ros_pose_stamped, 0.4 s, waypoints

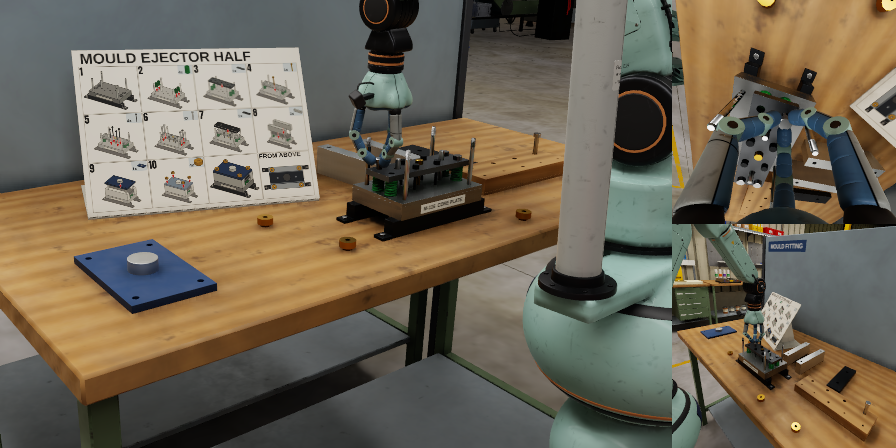R 417 88 1018, 0 0 -100, 98 -19 0, 10, tips 0 -12 146, 12 7 145, -11 7 145. Base. Camera -540 973 1380, 72 -60 -35, -63 -78 4
pose: {position: {x: 0.4173, y: 0.0877, z: 1.0181}, orientation: {x: 0.771, y: 0.637, z: 0.000, w: 0.000}}
gripper: {position: 0.0102}
thumb: {thumb_x: 0.0000, thumb_y: -0.0123, thumb_z: 0.1455}
index: {index_x: 0.0124, index_y: 0.0069, index_z: 0.1453}
middle: {middle_x: -0.0110, middle_y: 0.0068, middle_z: 0.1454}
base: {forward: 0.0000, left: 0.0000, turn_left: 0.000}

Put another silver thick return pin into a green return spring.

pose: {position: {x: 0.4175, y: 0.0877, z: 1.0123}, orientation: {x: 0.771, y: 0.637, z: 0.001, w: 0.001}}
gripper: {position: 0.0000}
thumb: {thumb_x: 0.0000, thumb_y: -0.0063, thumb_z: 0.1431}
index: {index_x: 0.0043, index_y: 0.0024, index_z: 0.1408}
middle: {middle_x: -0.0030, middle_y: 0.0028, middle_z: 0.1409}
base: {forward: 0.0001, left: 0.0001, turn_left: 0.000}
